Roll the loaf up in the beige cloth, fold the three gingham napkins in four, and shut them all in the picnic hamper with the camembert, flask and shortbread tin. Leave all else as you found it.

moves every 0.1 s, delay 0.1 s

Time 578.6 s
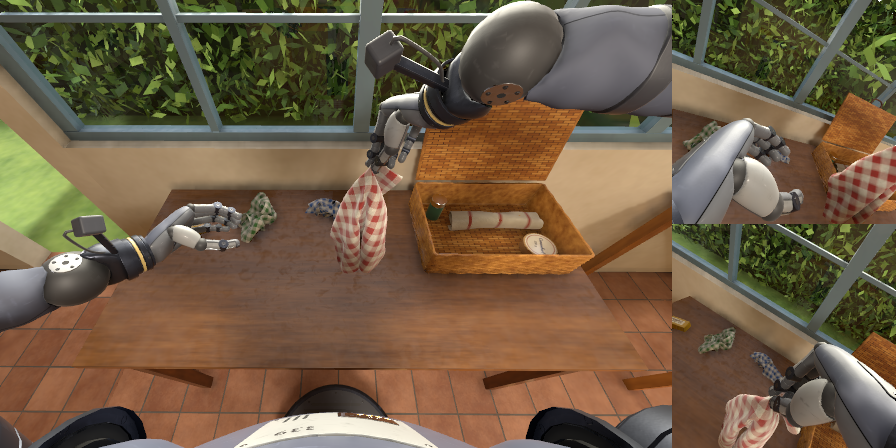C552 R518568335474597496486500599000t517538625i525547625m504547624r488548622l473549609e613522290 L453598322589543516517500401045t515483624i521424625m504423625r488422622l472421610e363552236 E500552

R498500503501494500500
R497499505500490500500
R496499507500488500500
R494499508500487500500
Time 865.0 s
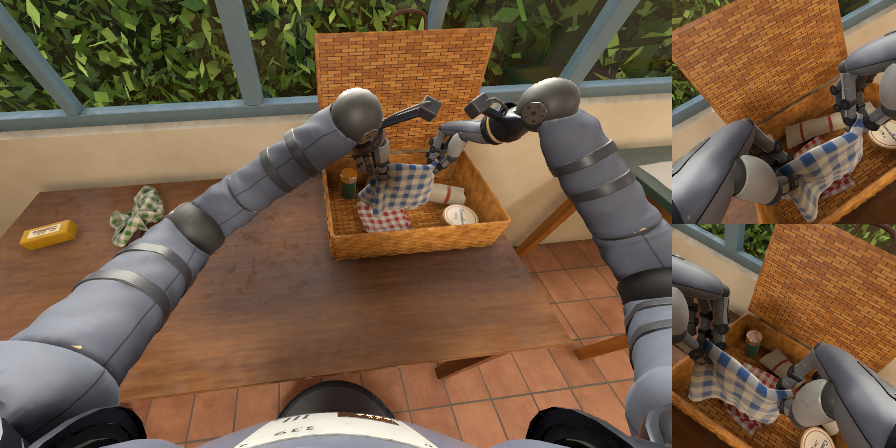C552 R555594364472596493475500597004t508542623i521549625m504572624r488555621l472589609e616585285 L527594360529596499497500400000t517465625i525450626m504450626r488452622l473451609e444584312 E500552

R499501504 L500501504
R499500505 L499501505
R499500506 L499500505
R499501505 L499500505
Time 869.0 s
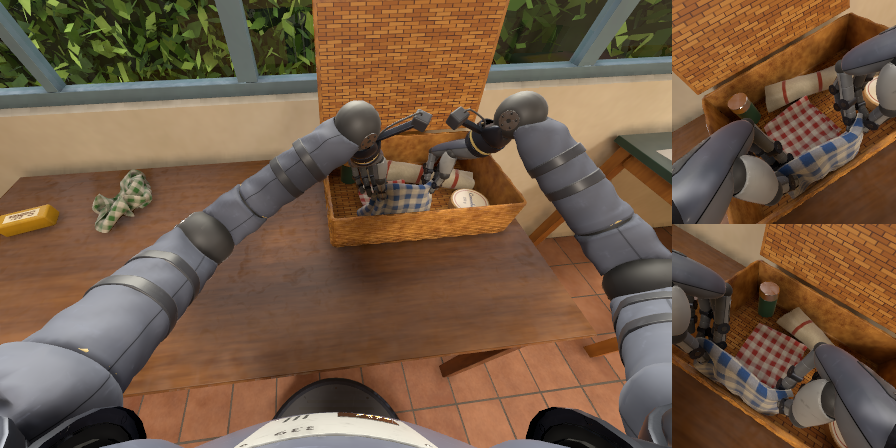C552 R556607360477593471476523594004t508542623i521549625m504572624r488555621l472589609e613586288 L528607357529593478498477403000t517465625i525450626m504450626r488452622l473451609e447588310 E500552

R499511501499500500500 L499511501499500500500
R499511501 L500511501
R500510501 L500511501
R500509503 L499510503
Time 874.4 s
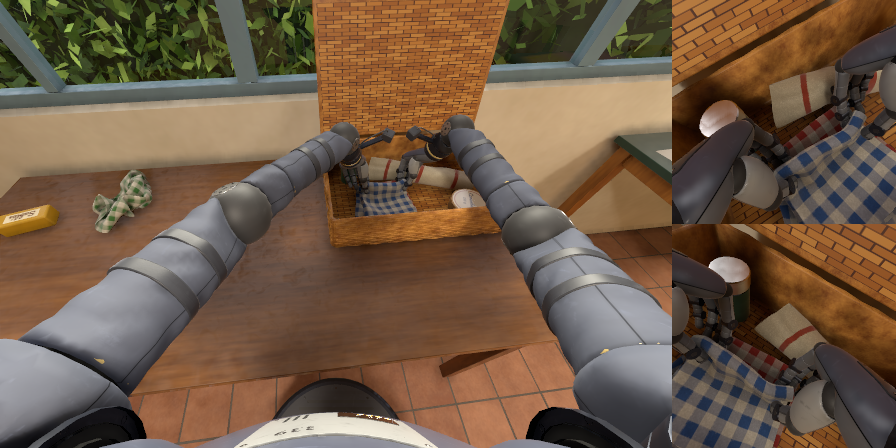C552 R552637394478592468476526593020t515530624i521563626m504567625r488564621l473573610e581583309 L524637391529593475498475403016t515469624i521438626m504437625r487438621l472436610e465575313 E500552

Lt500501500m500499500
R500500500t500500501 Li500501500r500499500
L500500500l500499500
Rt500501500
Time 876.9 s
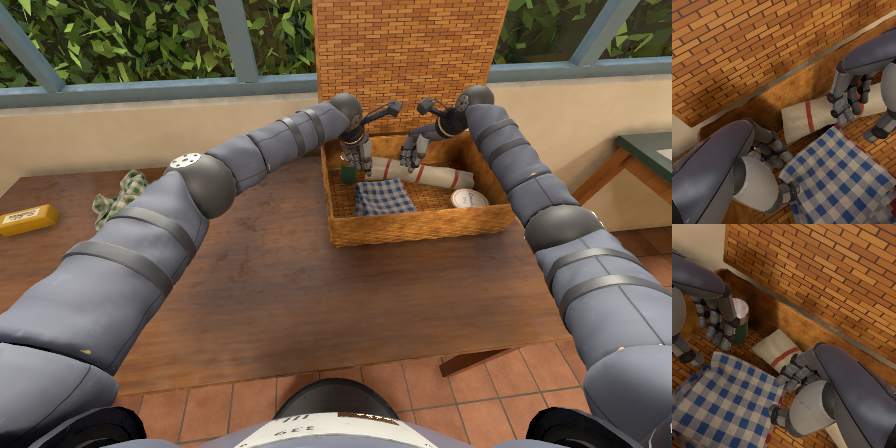C552 R552617394476594476475518595024t515528624i521567625m504566625r488567621l472569609e589581307 L524617391529594483498482402024t515473624i521433625m504433625r488433622l472431609e452565317 E500552

R500487496502500500500 L500486496503500500500
R501486496503500501500 L500487496502501500500
R501487495503500501500 L500487496502501500500
R501487496502500501500 L501487495503500500500
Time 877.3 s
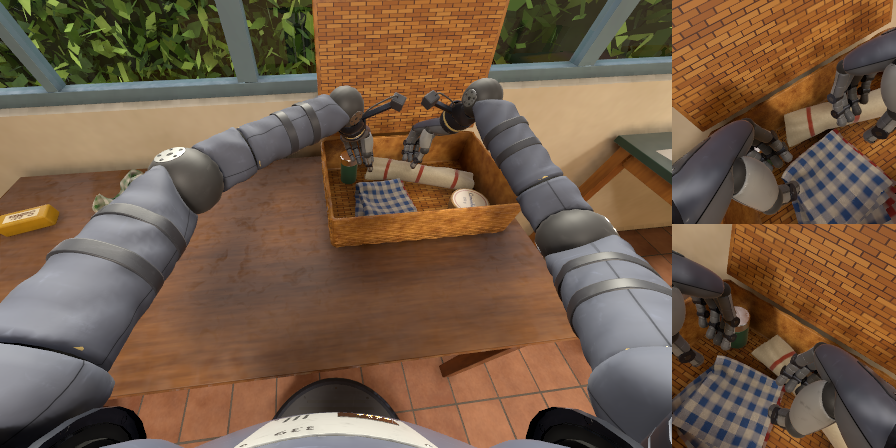C552 R552612393475595479475515596024t515528624i521567625m504566625r488567621l472569609e593581305 L524612389529595486498486401024t515473624i521433625m504433625r488433622l472431609e448563318 E500552

R500488496502500501500e508496497 L501487495
R499492497 L500492498501500500500
R500497499
hold
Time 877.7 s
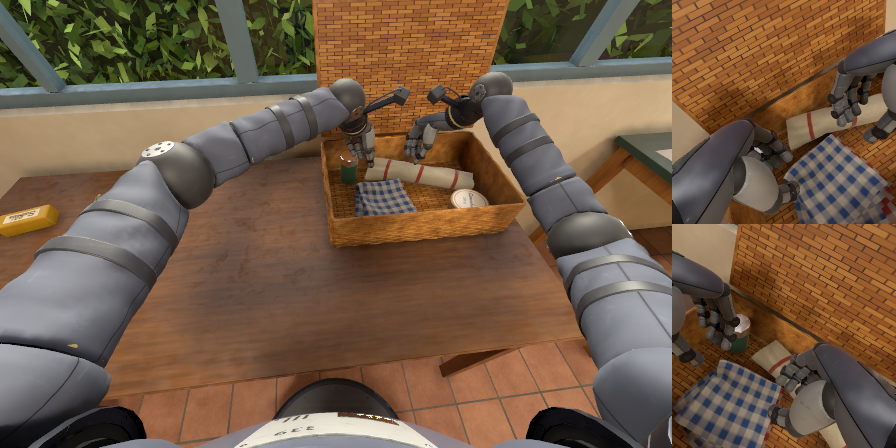C552 R552607391474595483475511596024t515528624i521567625m504566625r488567621l472569609e596581303 L524606388529595489498490401024t515473624i521433625m504433625r488433622l472431609e446561318 E500552

hold
R499499499t500495500i500504500m500505500r500504500l500504500 L497499498t500505500i500496500m500496500r500495500l500495500
R498497497t500494500i500506500m500506500r500506500l500506500 L492497496501500500500t500513500i500487500m500487500r500489500l500487500
R496495492501499502500 L481495491503499502500i500488500r500489500e476495500
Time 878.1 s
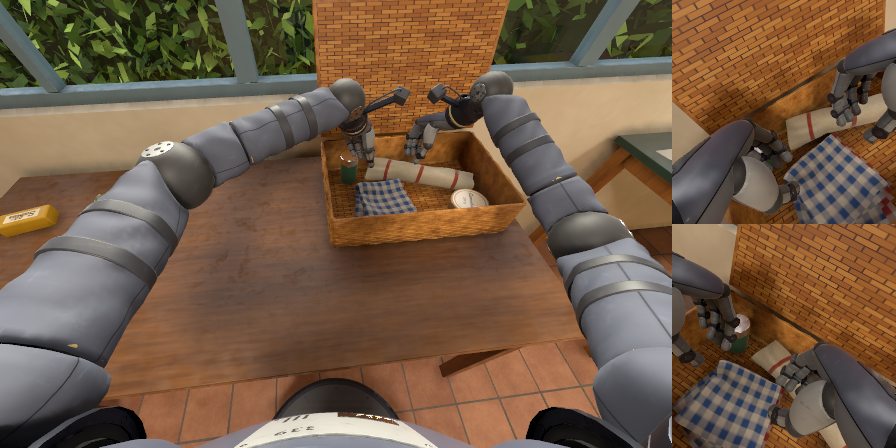C552 R552606391474595483475511596026t515527624i521568625m504568625r488568621l472570609e596581303 L524606387529595489497489401026t515474624i521433625m504432625r488432622l472430609e445561318 E500552

R493492487502498503500l500502500 L471492486504499503500r500492500e463491498
R492490484502498504500t500499500 L464490483505499503500
R491488483501499504500 L461489481506498503500
R491489483501499504500 L460489481506498504500
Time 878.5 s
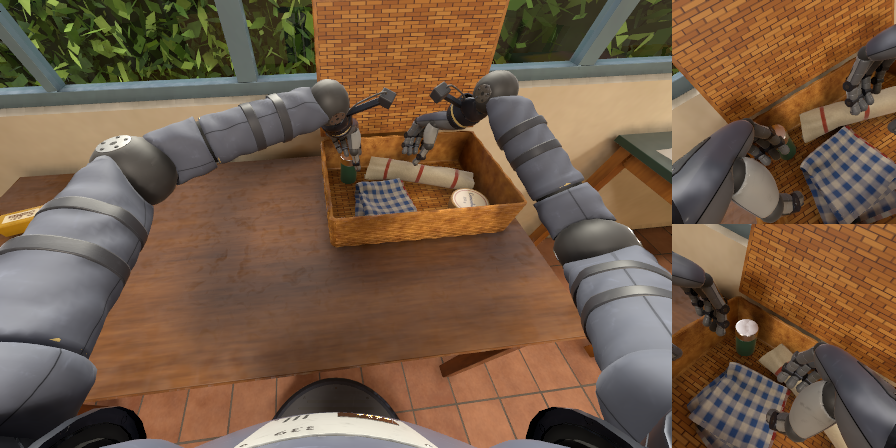C552 R550603386470594484473507596036t515522624i521573625m504572625r488573621l472575609e599582301 L513603383526597495499495400050t515485624i521421625m504421625r488421622l472419609e431558317 E500552

R491489483501498504500 L460489481505499504500
R491489483501498505500 L461490481505499504500
R490489483501498505500 L460490482505498504500e462491484
R491489483501498504500 L459493485504498504500
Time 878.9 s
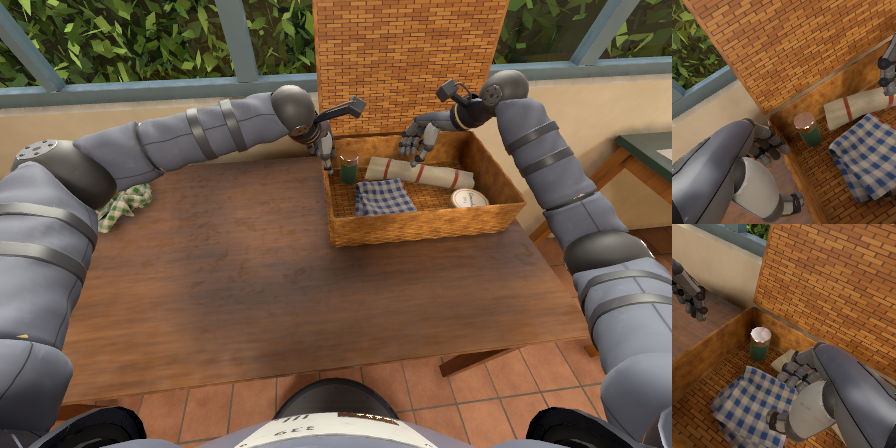C552 R546598379465593485470504595036t515522624i521573625m504572625r488573621l472575609e603585297 L495598375521598505502505400050t515486624i521421625m504420625r488420622l472419609e413557312 E500552

R490490483501498504500 L458496488503498503500
R488492485501499504500 L457500490501497503500
R485495486500499504500 L456502492501497503500
R483497487500499503500 L456503493501497502500e470499476
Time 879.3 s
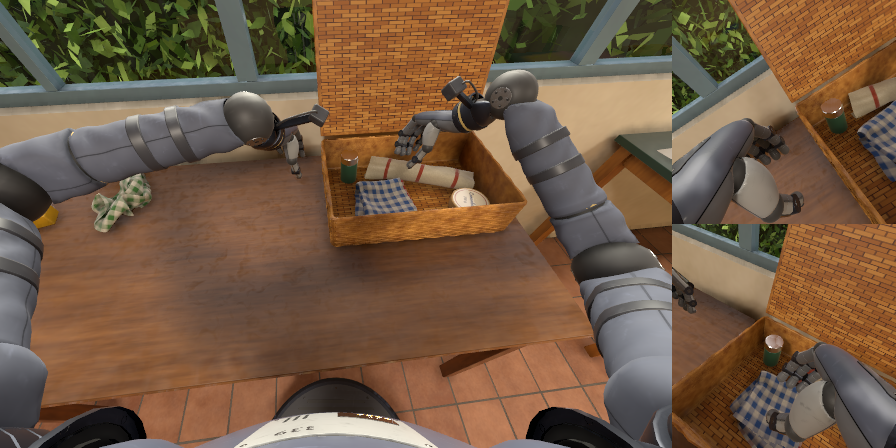C552 R542593373460591486468500595036t515522624i521573625m504572625r488573621l472575609e605586294 L479596370516598511505510401050t515486624i521421625m504420625r488420622l472419609e398555304 E500552

R482498488500499503500 L456504493501497502500e470497474
R482499488500499503500 L455504493501497503500
R482499488500499503500 L456503493501497503500
R481497488500499503500 L456502493501497502500
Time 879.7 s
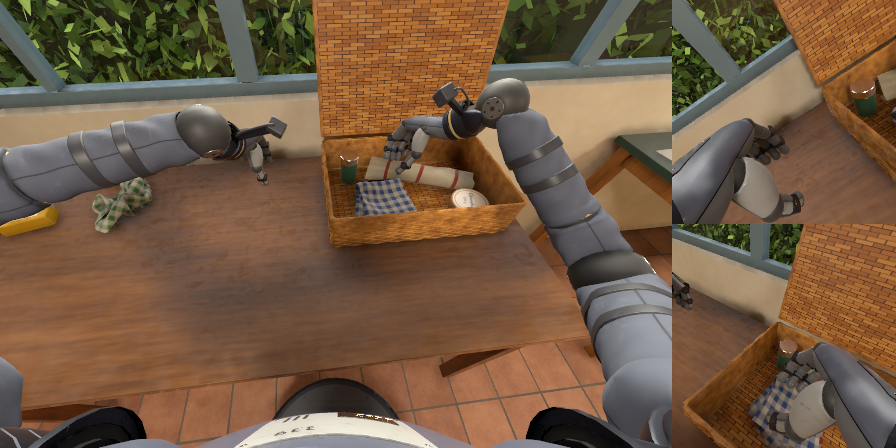C552 R533593367456589486467499594036t515522624i521573625m504572625r488573621l472575609e604589293 L458598366511598513509512401050t515486624i521421625m504420625r488420622l472419609e385555293 E500552

R481498488500499503500 L456503493501496502500
R482499488500500503500 L456503493501496502500
R482499488499500503500 L456503493501497502500e482495471
R482498488499499503500 L456503493501497503500
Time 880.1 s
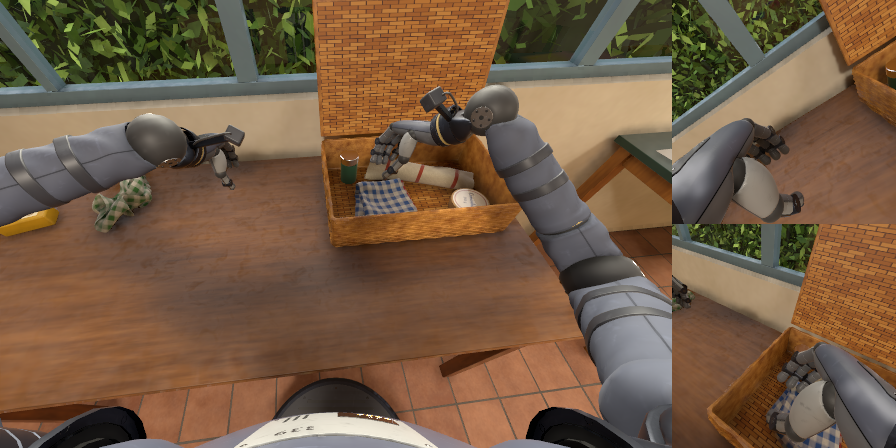C552 R526592362453587486466497594036t515522624i521573625m504572625r488573621l472575609e603592293 L441599364508598515514514402050t515486624i521421625m504420625r488420622l472419609e375555280 E500552

R482498488500499503500 L456502494501497503500
R482498488500499503500 L456503493501497502500
R482499487500499503500 L456504493501496502500
R482498487500499503500 L456504495501495502500
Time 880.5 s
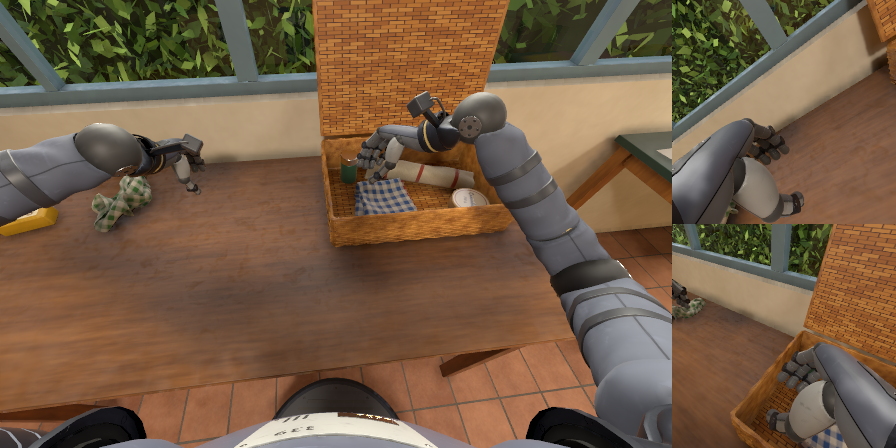C552 R517591356449584485465496594036t515522624i521573625m504572625r488573621l472575609e600594293 L419600360503598517518516403050t515486624i521421625m504420625r488420622l472419609e369554267 E500552

R482498488500499503500 L456505496501495502500
R482498489500500503500 L455506496502494502500
R482499488500500503500 L455506496502494502500
R481499487500499503500 L456506496501494502500
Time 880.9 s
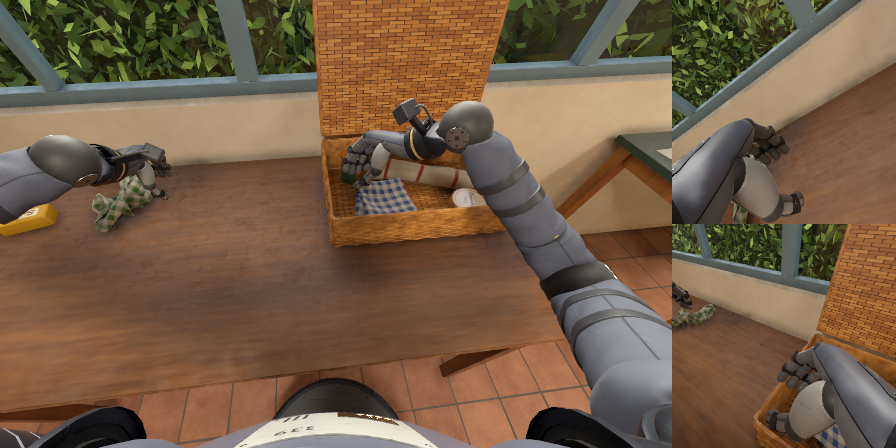C552 R510590352446582484465495593036t515522624i521573625m504572625r488573621l472575609e597596293 L402602359500598519524518405050t515486624i521421625m504420625r488420622l472419609e365554256 E500552

R481499488500499503500 L456505497501494502500
R482498488500499503500 L456505497502493502500
R482498488499499503500 L456506497502493502500
R482498488500499503500 L456506496502494502500
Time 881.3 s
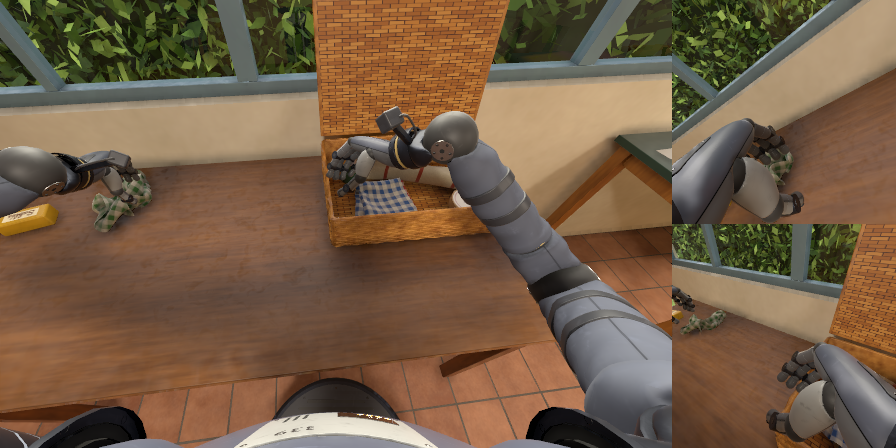C552 R501589346442580484464493593036t515522624i521573625m504572625r488573621l472575609e594599294 L381605357495598521533522408050t515486624i521421625m504420625r488420622l472419609e364554248 E500552

R482498488500499503500 L456506496501494502500
R483499489 L459505497501494502500
R485499490500500502500 L464504498502495501500
R490499493500500502500 L476503498501497501500
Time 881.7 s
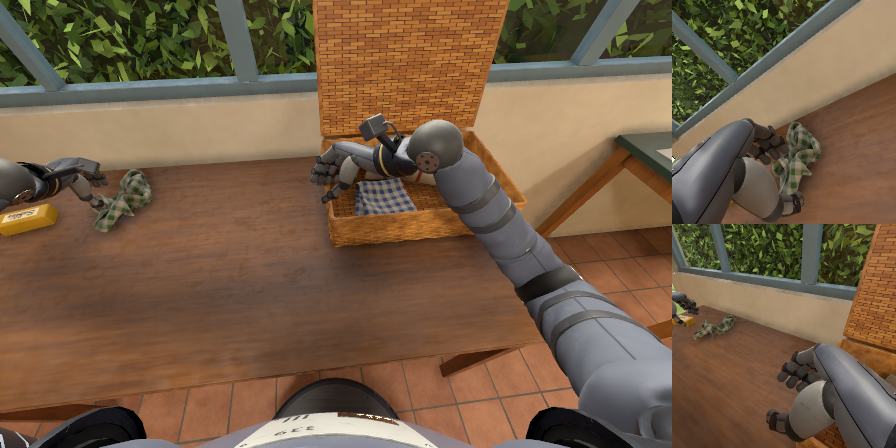C552 R493588341439577483463492593036t515522624i521573625m504572625r488573621l472575609e590601295 L362607356490597522541524412050t515486624i521421625m504420625r488420622l472419609e363553245 E500552

R495500496 L488501498500498501500
L496500500
hold
hold
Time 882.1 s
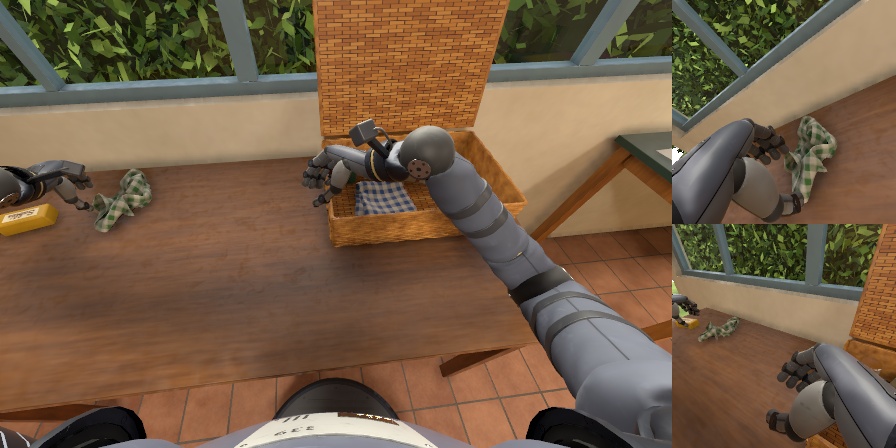C552 R490588339438576483463491593036t515522624i521573625m504572625r488573621l472575609e588602295 L355608355489597523543525413050t515486624i521421625m504420625r488420622l472419609e363553244 E500552

hold
L499500501t500498500i500503500m500503500r500502500l500502500
L497501503t500494500m500501500
L492505508501499500500t500498500i500502500m500502500
L487508513500498500500t500495500i500502500e501501514
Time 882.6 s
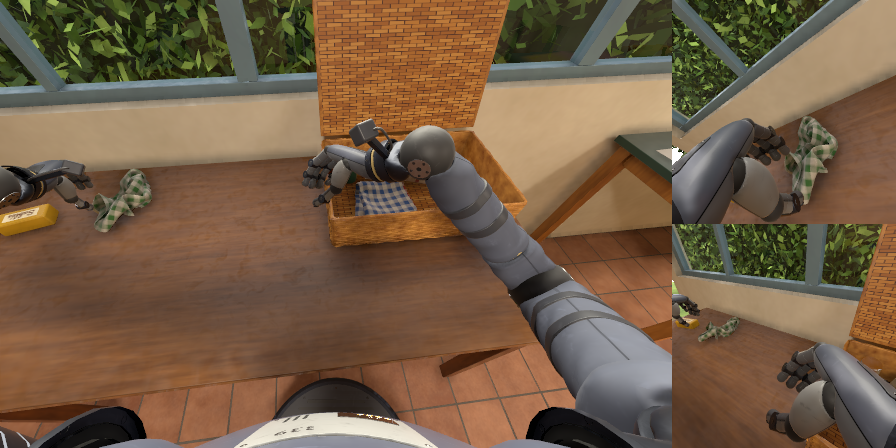C552 R490588339438576483463491593036t515522624i521573625m504572625r488573621l472575609e588602295 L354609356489597523543526413046t515483624i521423625m504422625r488422622l472420609e363554244 E500552

L484510516500497500500t500501500i500500499e502500519
R500500500 L482510518i500499500
L482510518500498500500i500499500
L482510517500497500500
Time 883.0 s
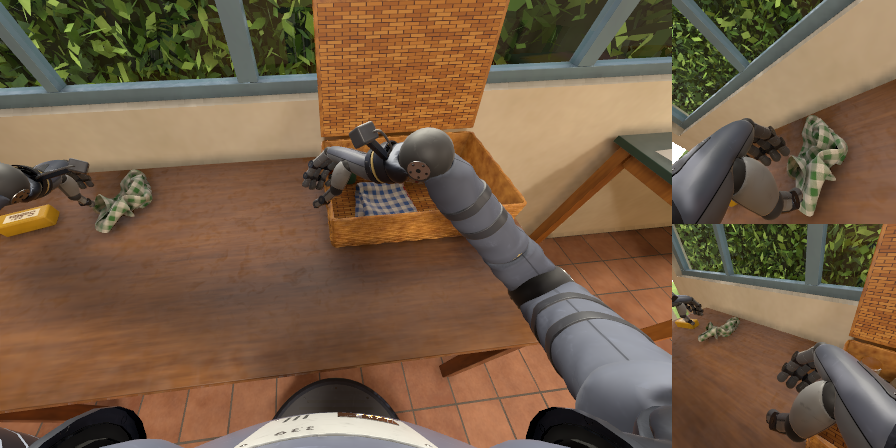C552 R490589339438576483463491593036t515522624i521573625m504572625r488573621l472575609e588602294 L347613362488597523546526415044t515482624i521423625m504423625r488422622l472420609e364555252 E500552

L482510518
L482510518500498501500
L483511516500497501500
L485512514
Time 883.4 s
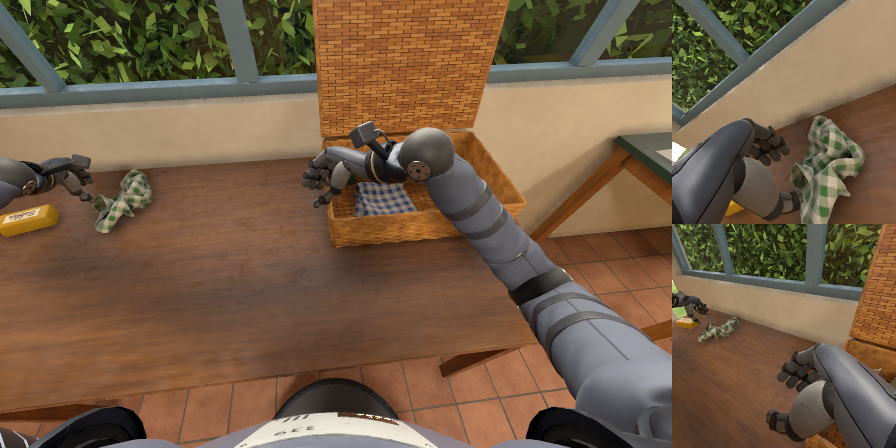C552 R490589339438576483463491593036t515522624i521573625m504572625r488573621l472575609e588602294 L339618370487597522549525416045t515483624i521423625m504423625r488422622l472420609e367557262 E500552

L489513510
L493514507501499500500
L496515504
L497516503
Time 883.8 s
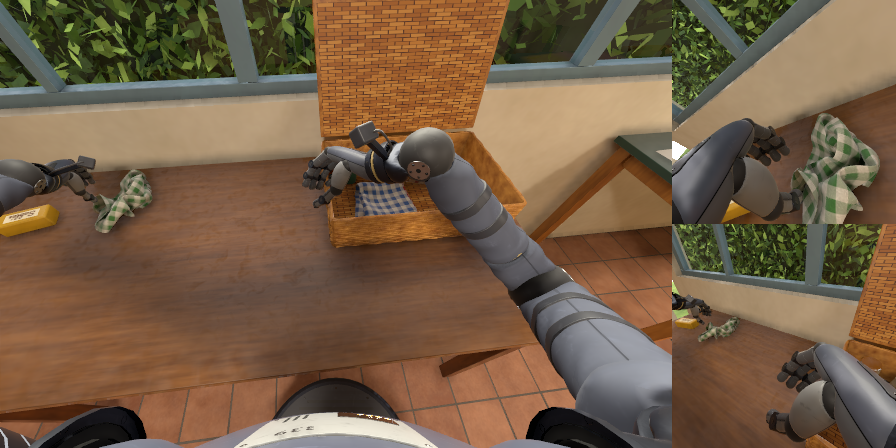C552 R490589339438576483463491593036t515522624i521573625m504572625r488573621l472575609e588602294 L335623374487597522550525417045t515483624i521423625m504423625r488422622l472420609e370561269 E500552

L498516503
L498516503
L498515503
L498513502
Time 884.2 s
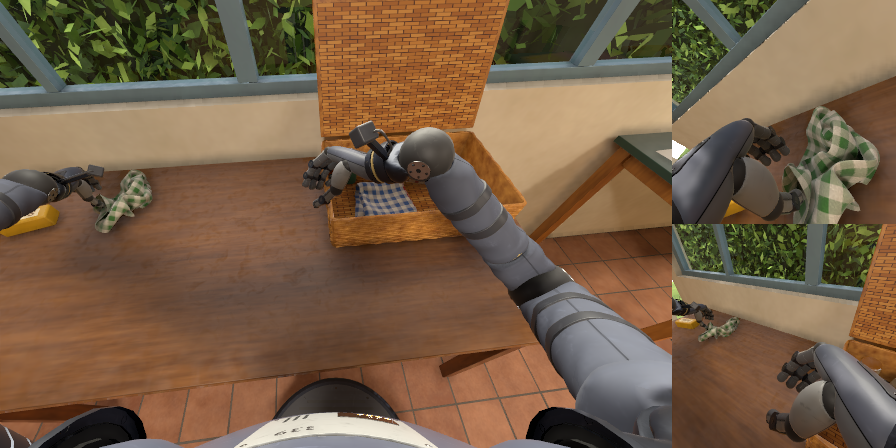C552 R490589339438576483463491593036t515522624i521573625m504572625r488573621l472575609e588602294 L333630376487597522551526418045t515483624i521423625m504423625r488422622l472420609e372564272 E500552

L499508502
L499504501
hold
hold
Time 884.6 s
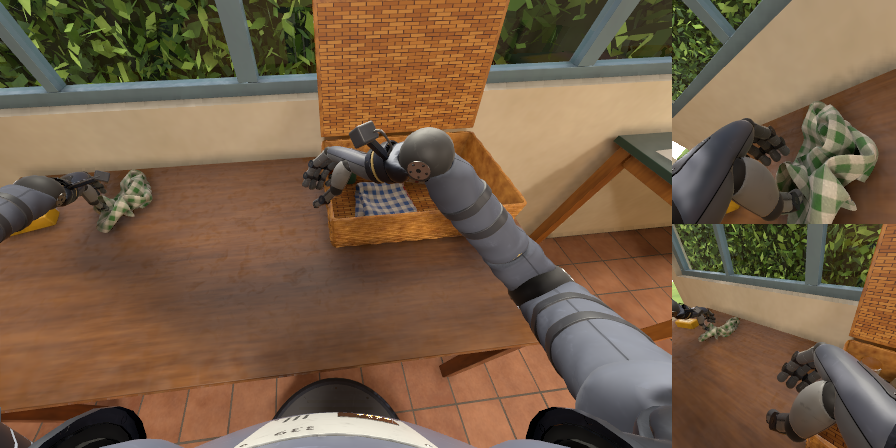C552 R490589339438576483463491593036t515522624i521573625m504572625r488573621l472575609e588602294 L333635377487597522551526418045t515483624i521423625m504423625r488422622l472420609e374566275 E500552

hold
Lt500495500i500505500m500504500r500505500l500505500
hold
Li500505500m500504500r500506500l500505500
Lt500496500i500504500m500504500r500506500l500505500
